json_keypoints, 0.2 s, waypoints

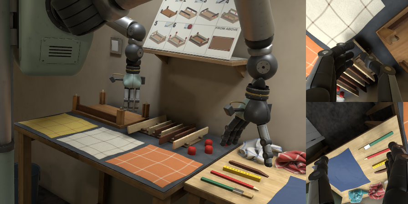R 508 -381 167, 0 0 -100, 0 100 0, 126, tips 0 -75 145, 23 74 147, 0 74 147, -23 74 147. L 432 229 129, 1 0 -100, 36 93 1, 13, tips 0 16 145, 23 -14 147, 0 -14 147, -23 -14 146. Base. Camera -138 -969 480, 48 85 -24, 88 -47 9
{"right": {"points": [508.2, -380.6, 287.4, 507.9, -453.6, 167.3, 507.9, -307.5, 167.5], "thumb": [0.0, -75.3, 145.1], "index": [23.0, 73.6, 146.7], "middle": [0.0, 73.6, 146.7], "ring": [-23.0, 73.6, 146.7]}, "left": {"points": [430.6, 228.2, 248.6, 437.5, 244.0, 128.7, 425.7, 213.5, 128.5], "thumb": [0.0, 16.1, 144.8], "index": [23.0, -14.2, 146.8], "middle": [0.0, -14.3, 146.8], "ring": [-23.0, -14.3, 146.4]}, "base": [0.0, 0.0, 0.000]}

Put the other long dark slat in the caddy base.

{"right": {"points": [508.2, -380.7, 287.4, 508.0, -453.6, 167.3, 508.1, -307.5, 167.5]}, "left": {"points": [442.6, 200.2, 247.5, 449.7, 216.4, 127.7, 442.2, 184.1, 127.5], "thumb": [0.0, 16.4, 144.9], "index": [23.0, -14.3, 146.3], "middle": [0.0, -14.4, 146.3], "ring": [-23.0, -14.2, 146.4]}, "base": [0.0, -0.1, 0.000]}
